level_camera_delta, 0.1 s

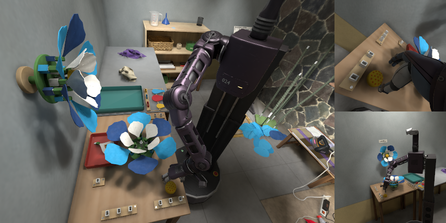R 99 712 269, 0 100 1, -100 0 -7, 65, tips 13 0 104, 20 79 105, 5 78 106, -8 34 55, -18 33 50. Base. Camera 809, 7 70 71, 100 -10 0

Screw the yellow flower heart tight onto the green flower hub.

R499520501500498500500t500500500i500500500m500500500r500500500l500500500 B500500500
